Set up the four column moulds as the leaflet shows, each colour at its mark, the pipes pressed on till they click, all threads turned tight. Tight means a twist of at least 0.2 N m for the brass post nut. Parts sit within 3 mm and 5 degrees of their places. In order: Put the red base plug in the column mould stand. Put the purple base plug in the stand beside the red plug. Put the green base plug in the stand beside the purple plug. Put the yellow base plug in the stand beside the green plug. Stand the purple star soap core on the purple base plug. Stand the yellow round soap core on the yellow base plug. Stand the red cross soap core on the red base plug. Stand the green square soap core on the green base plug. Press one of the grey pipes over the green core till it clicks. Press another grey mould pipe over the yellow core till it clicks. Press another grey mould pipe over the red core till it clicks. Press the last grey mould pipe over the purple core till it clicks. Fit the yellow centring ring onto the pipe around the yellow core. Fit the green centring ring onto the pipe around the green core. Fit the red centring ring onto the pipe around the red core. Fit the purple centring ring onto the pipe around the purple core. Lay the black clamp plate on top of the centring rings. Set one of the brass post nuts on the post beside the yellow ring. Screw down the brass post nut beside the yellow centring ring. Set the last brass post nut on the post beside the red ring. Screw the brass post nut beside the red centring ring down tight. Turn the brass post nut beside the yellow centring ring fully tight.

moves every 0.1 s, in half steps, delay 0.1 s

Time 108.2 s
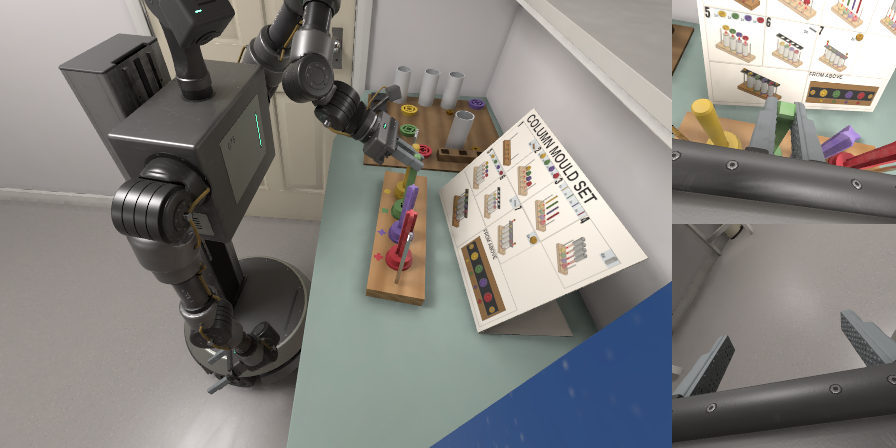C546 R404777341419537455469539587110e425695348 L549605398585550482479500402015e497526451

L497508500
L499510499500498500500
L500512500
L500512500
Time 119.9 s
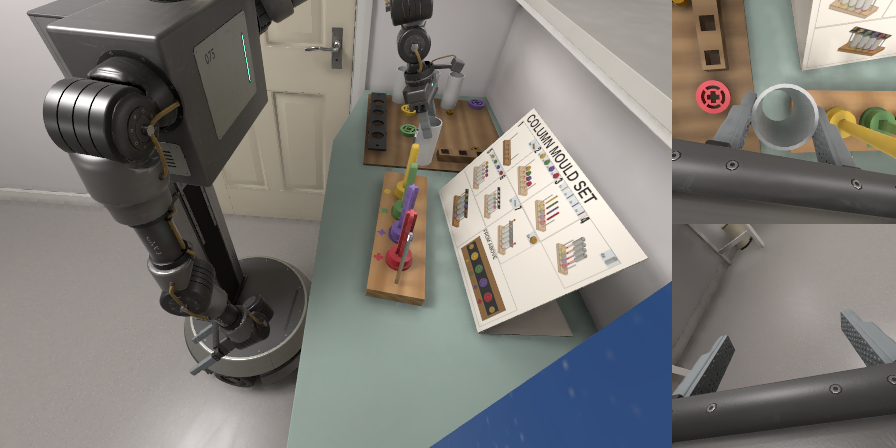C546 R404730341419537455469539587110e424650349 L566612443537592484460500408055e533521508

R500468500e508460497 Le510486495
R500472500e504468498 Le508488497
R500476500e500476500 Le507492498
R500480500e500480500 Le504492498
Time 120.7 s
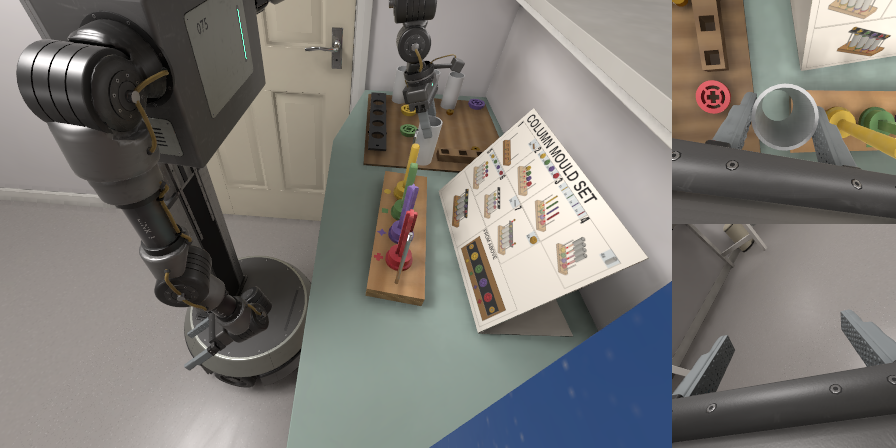C546 R404722341419537455469539587110e425640348 L566612443537591484460500408055e535517507

hold
hold
L500484500
L500468500500502500500
L499438499500506500500
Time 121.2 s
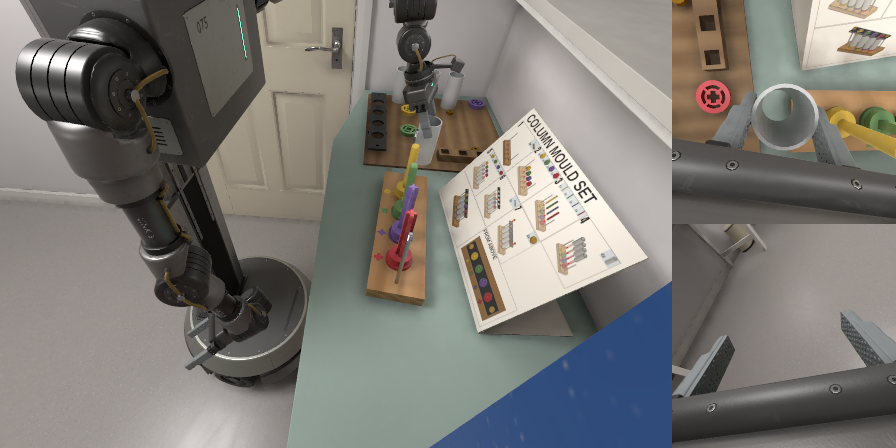C546 R404722341419537455469539587110e425640348 L566610443537591484460500408055e534516507

L497414497500510500500
L497390489500516500500
L494380478500522500500
L489384459501528499500e466432492
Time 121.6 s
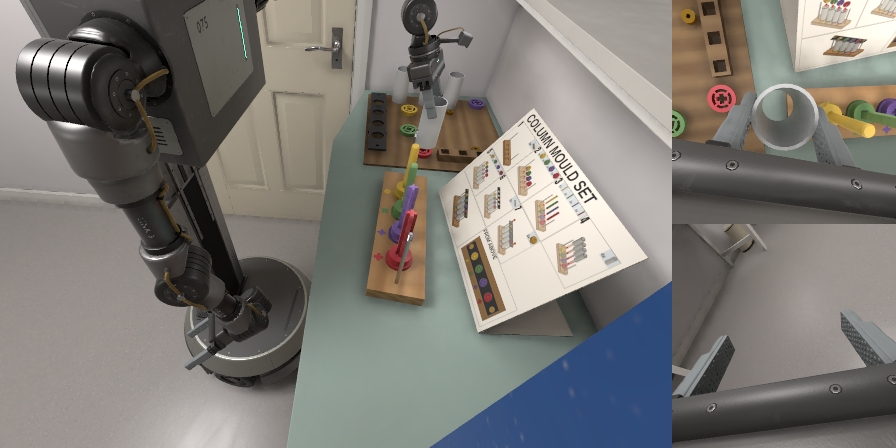C546 R404722341419537455469539587110e425640348 L565592442536591481452500412055e529504511

L483398437500532500500e474438472
L472422410500534500500e484450450
L460444394500534500500
L450472384500534500500
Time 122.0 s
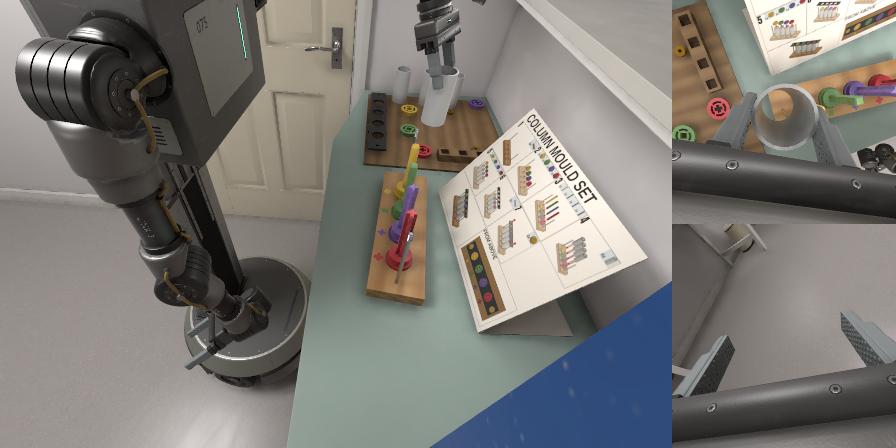C546 R404722341419537455469539587110e425640348 L561573427530591473434500425055e525493502

L446492383500532500500
L446520391500528500500
L453538407500524500500e513514422
L467550436497516500500e515522443
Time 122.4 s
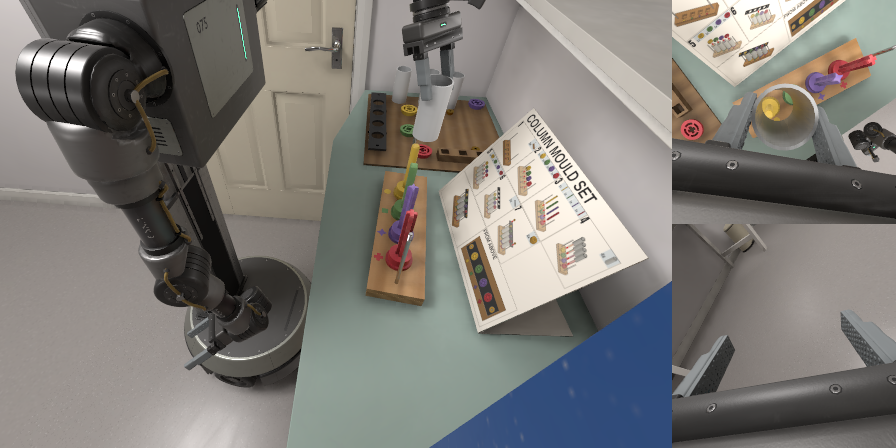C546 R404722341419537455469539587110e425640348 L550573404524592468419501441055e527494484

L483556465497508500500
L493570490
L500582500500502500500
L501588501
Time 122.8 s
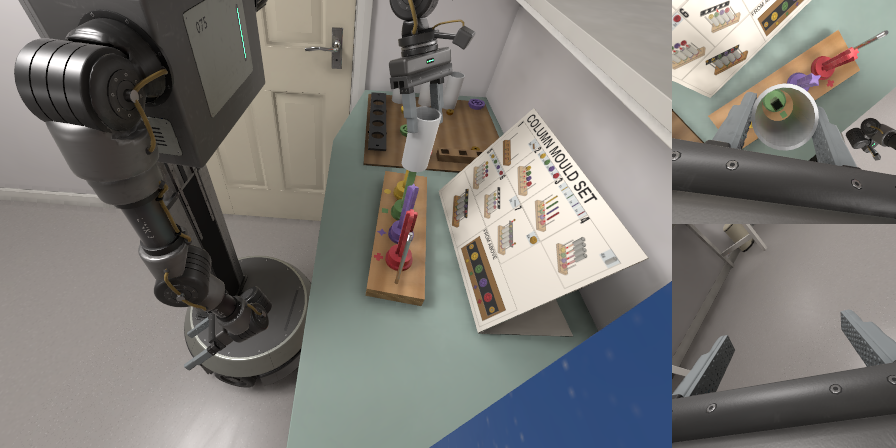C546 R404722341419537455469539587110e425640348 L546586398522591466416500446055e532502478

L500588500
L499588501
L499580501e518552484
L500562503
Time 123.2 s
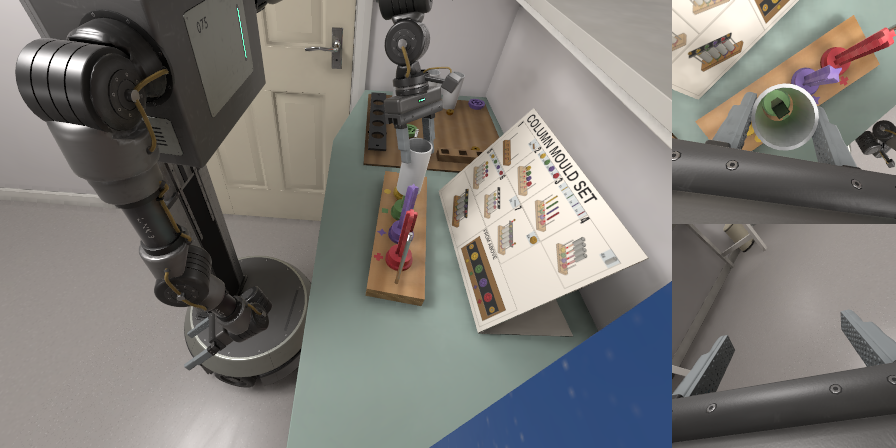C546 R404722341419537455469539587110e425640348 L547604398522591466416501446055e537514475

L501540501
L500520500
L499506499
hold
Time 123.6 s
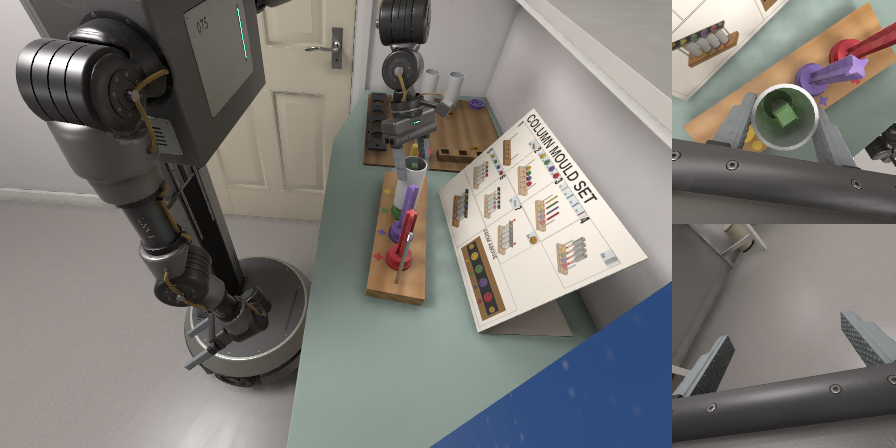C546 R404722341419537455469539587110e425640348 L547612398522591466416501446055e538518475

hold
hold
L501500501
L501504501
L501508501
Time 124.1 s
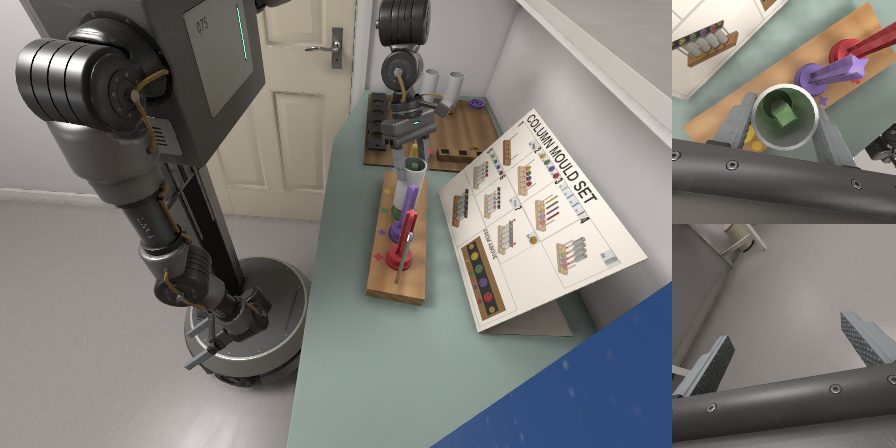C546 R404722341419537455469539587110e425640348 L547613398522591466416501446055e538518475

L500510500
L500512500
L499512501
L499510501
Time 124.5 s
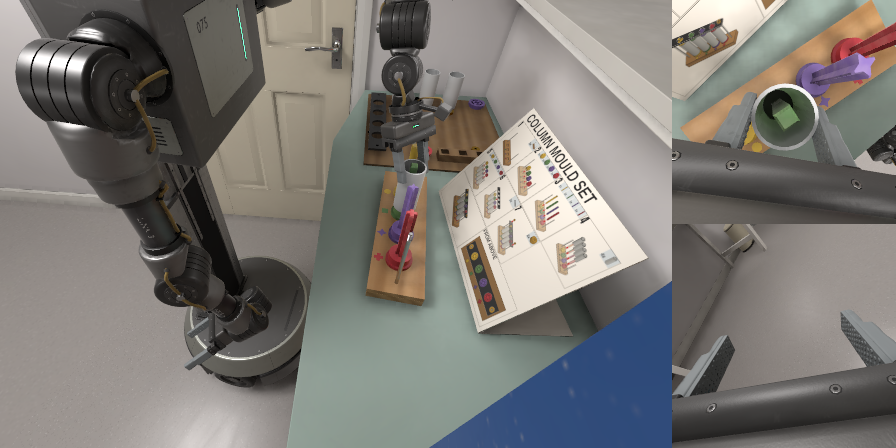C546 R404722341419537455469539587110e425640348 L547615398522591466416500446055e539520474

L499510501
L500512500
L500512500
L500512500
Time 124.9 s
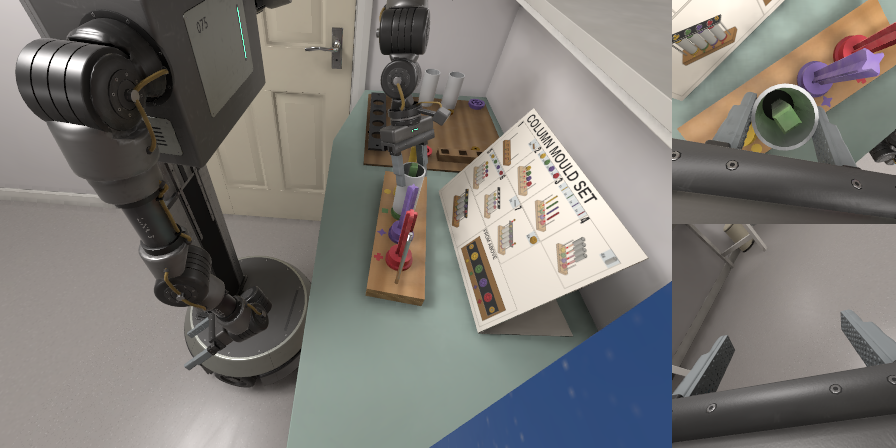C546 R404722341419537455469539587110e425640348 L547617398522591466416501446055e539522474

L500512500
L500510500
L500510500
L500516500
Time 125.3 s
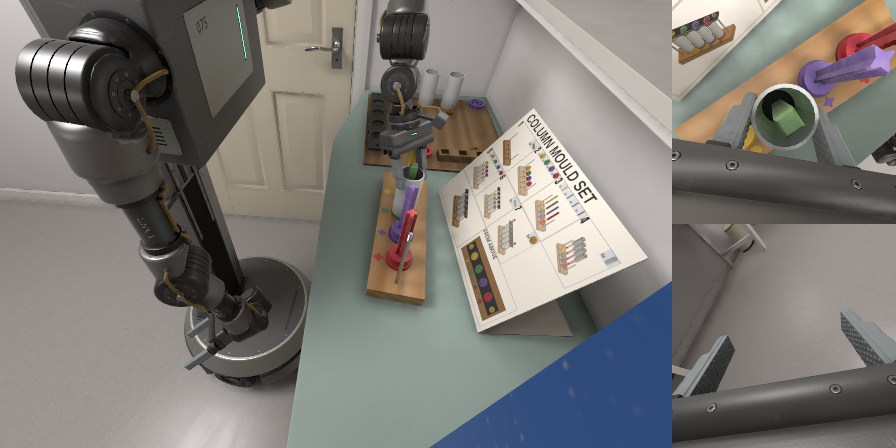C546 R404722341419537455469539587110e425640348 L547619398522591466416500446055e539524474

L500520500
R501500499 L500526500
L500530500
L503534500
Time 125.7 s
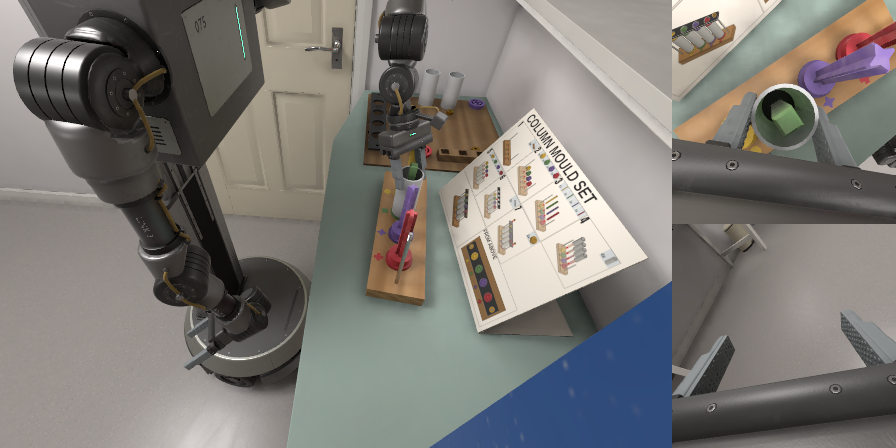C546 R404722341419537455469539587110e425640348 L547619398523591466416501446055e539524474

L501538501
L501544501
L504502498501500501500
L503502500
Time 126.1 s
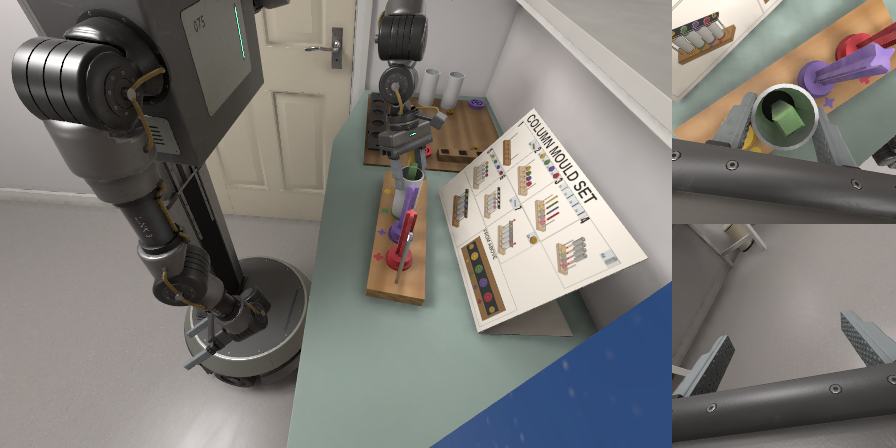C546 R403722341419537455469539587110e425640348 L547619398523591465416501446055e540524474

hold
hold
hold
hold
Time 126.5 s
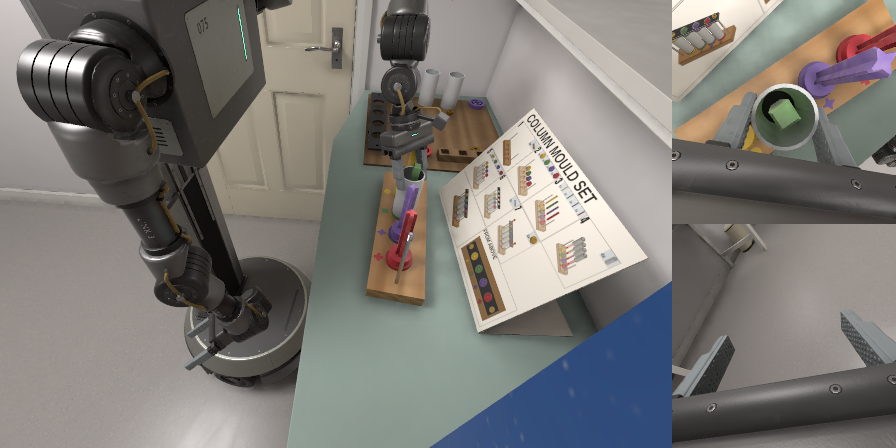C546 R404722341419537455469539587110e425640348 L547619398523591466416501446055e539524474

hold
L500500500500500500500
L500500500
hold
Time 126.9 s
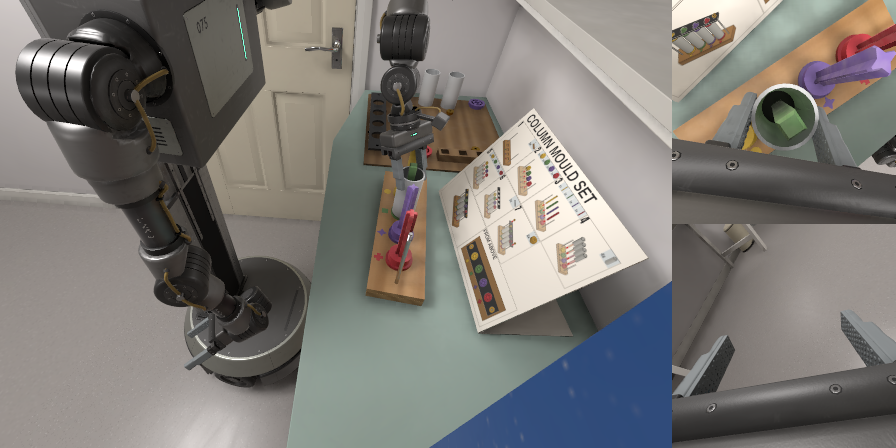C546 R404722341419537455469539587110e425640348 L547619398523591466416500446055e539524474

hold
hold
hold
hold
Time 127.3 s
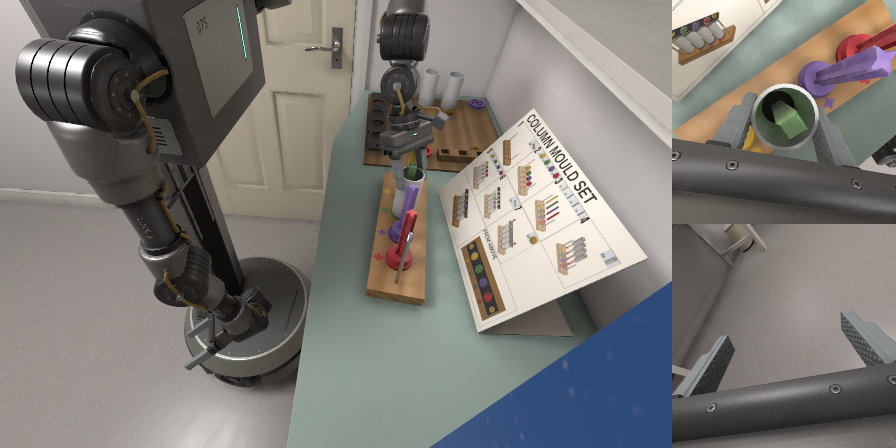C546 R404722341419537455469539587110e425640348 L547619398523591466416500446055e539524474

hold
L500500500500500500510
L500500500500500500509
hold
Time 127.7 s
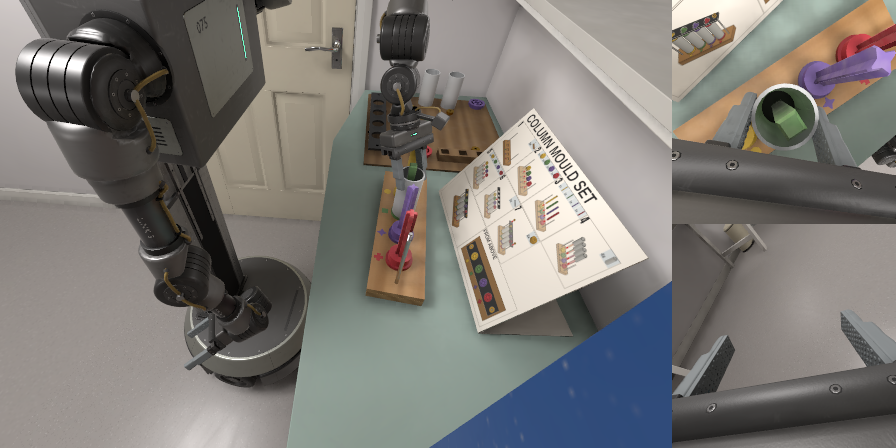C546 R404722341419537455469539587110e425640348 L547619398522591466416500446059e539524474

hold
hold
hold
hold
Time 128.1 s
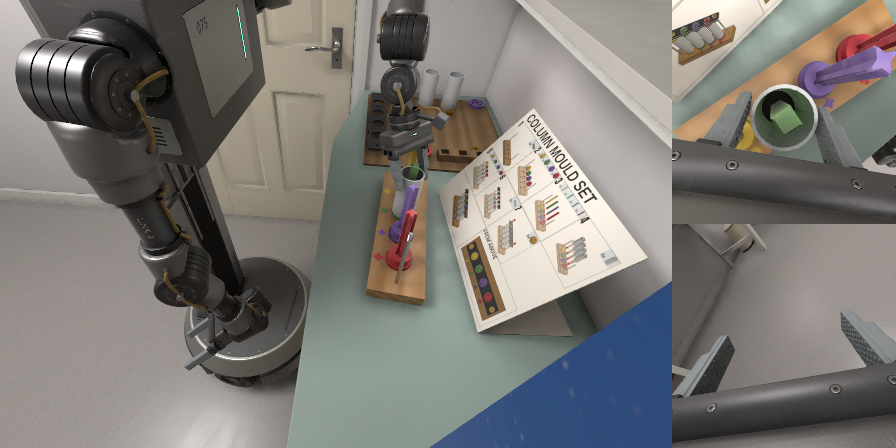C546 R404722341419537455469539587110e425640348 L547619398523591466416500446064e539524474

hold
hold
hold
hold
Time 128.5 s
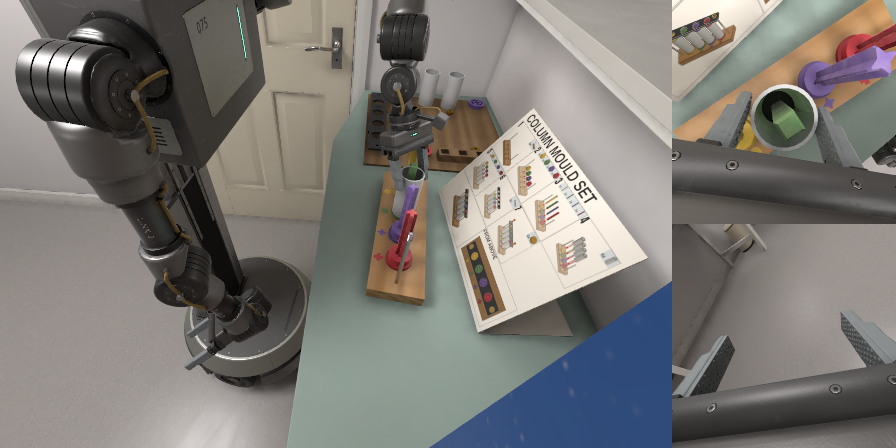C546 R404722341419537455469539587110e425640348 L547619398523591466416500446064e539524474

hold
L499488501501500501500
L499472501
L499450501
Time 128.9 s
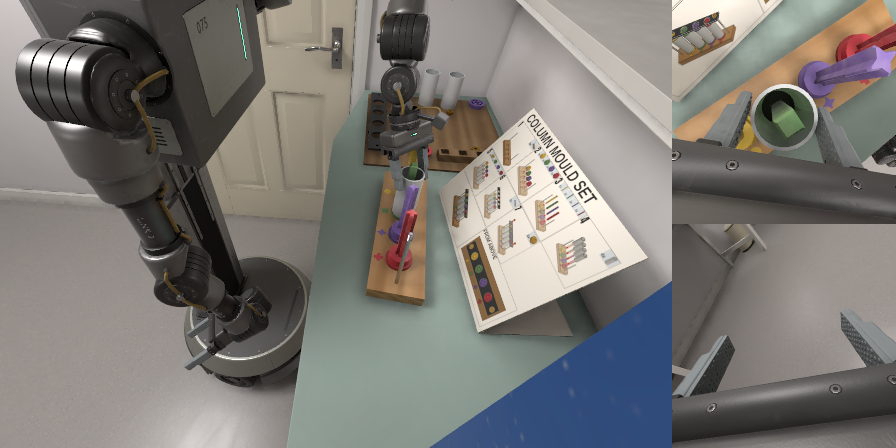C546 R404722341419537455469539587110e425640348 L547617398522591466416500446064e539522475

L497436506
L498430528501502501500
L500434558504504501500
L503448593506506503500e483454591
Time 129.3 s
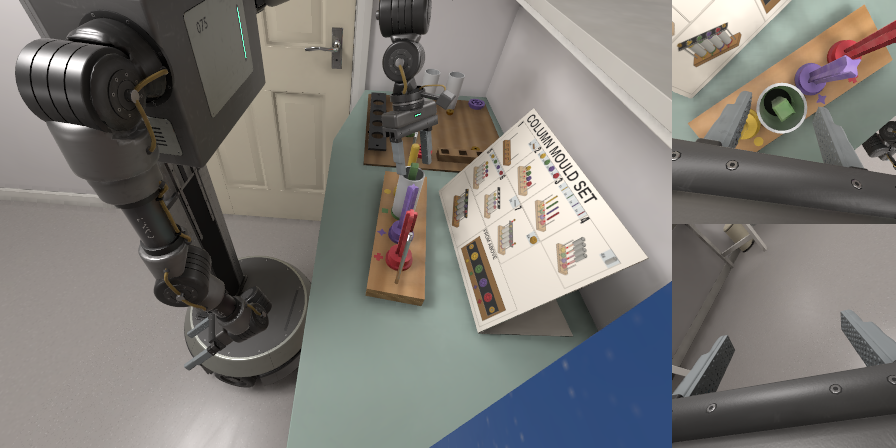C546 R404722341419537455469538587110e425640348 L547605401521592467415500447064e536512482

L506466621507508504500e479466612
L512484635507508507500e478486625
L518496638509510505503e474500624
L525506639509510505500e469508620
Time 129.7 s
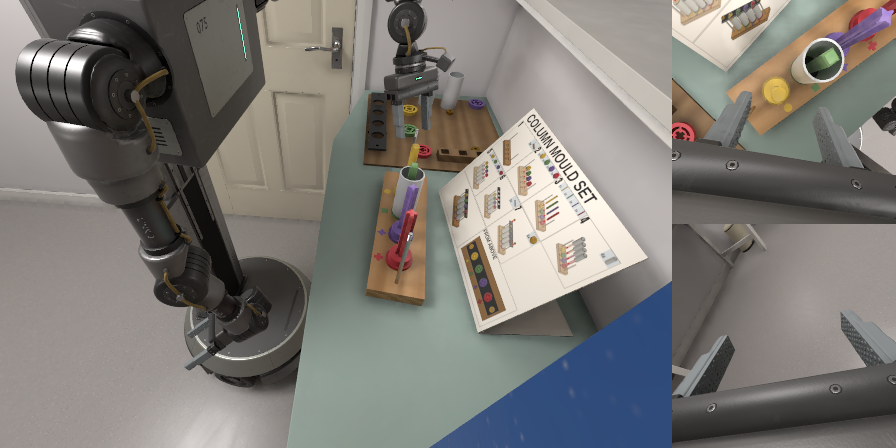C546 R404722341419537455469539587110e425640348 L548598426517594470413500451064e532508506

L527512638510510507504
L524514635511510505500
L522516637511512505500
L519516637511512505500
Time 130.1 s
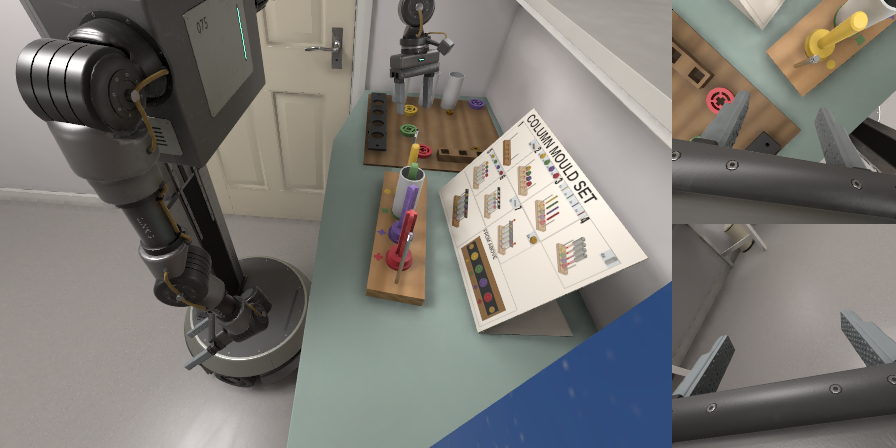C546 R404722341419537455469539587110e425640348 L554601454512596475409500458068e525512527

L520516640511512505503e460526578
L518516638513512504500e461534573
L517518637513512504500e464540565
L517518637513512504500
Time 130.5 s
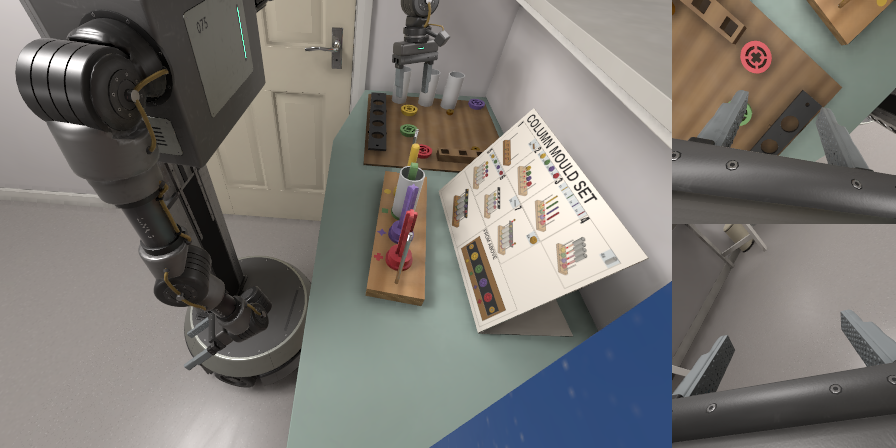C546 R404722341419537455469539587110e425640348 L557604482506598482406500466071e516519543

L517518637513512504500
L517518637514512502500
L515518638514510502500
L517518640511510503500e477508525
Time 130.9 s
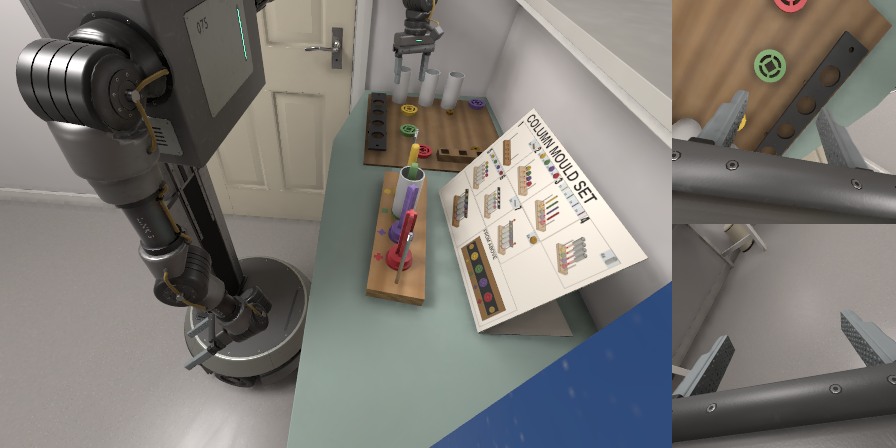C546 R404722341419537455469539587110e425640348 L561608510502599489403500475071e509523552

L518518638511510503500
L518520638511510500500
L518522635511508500500
L516522625510506501500
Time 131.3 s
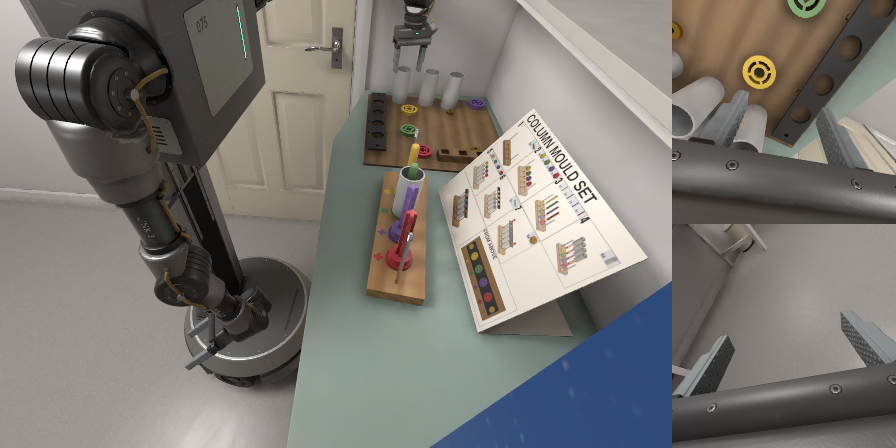C546 R404722341419537455469539587110e425640348 L564612539501600496402500481071e506525555

L515522613508506500500
L512520580506504500500
L510516548
L506508520
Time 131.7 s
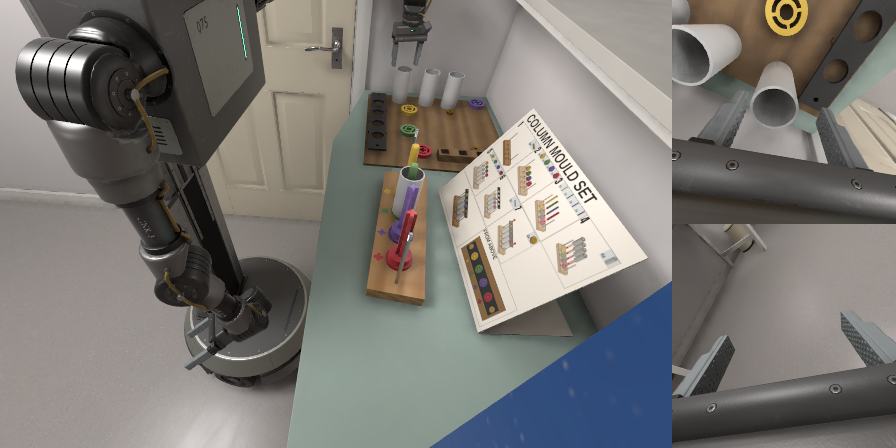C546 R404722341419537455469539587110e425640348 L566617559500600499401499485071e508528555

L503502506503500500500
hold
hold
hold
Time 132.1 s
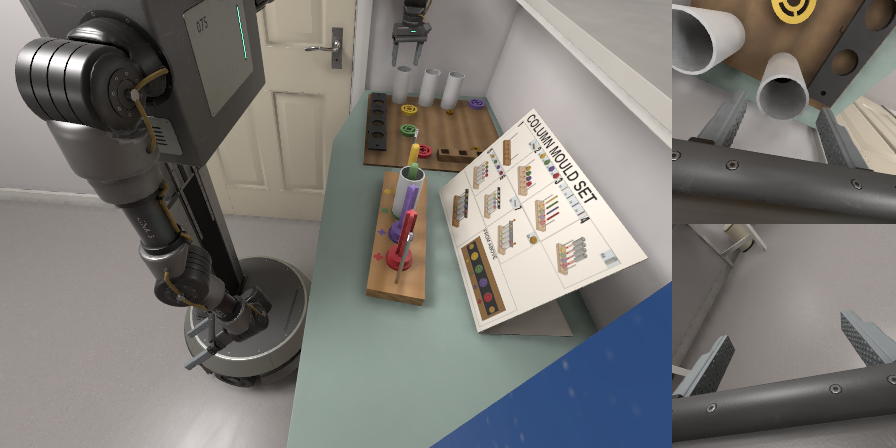C546 R404722341419537455469539587110e425640348 L566617560499600500401500485071e509528554

L501510499
L503522497
L503536497501502499500e502530504
L503544497e499536507
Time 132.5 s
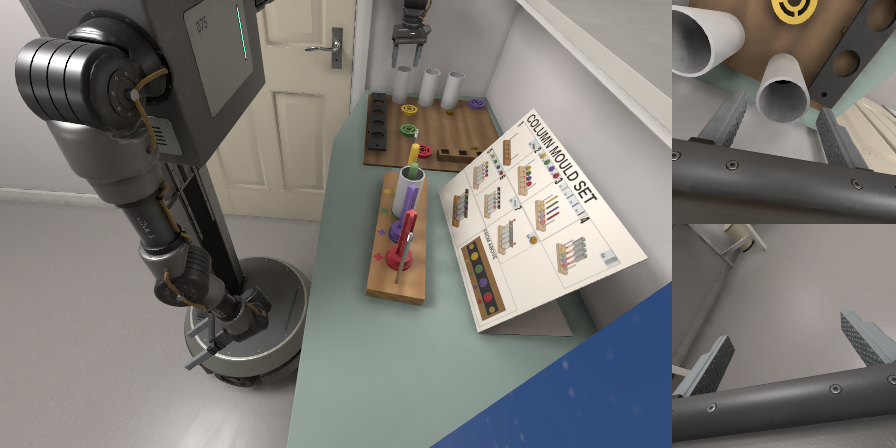C546 R404722341419537455469539587110e425640348 L567620560500600500401500485071e509531554

L500538500499500499500
L500526500
L500512500
L499506499
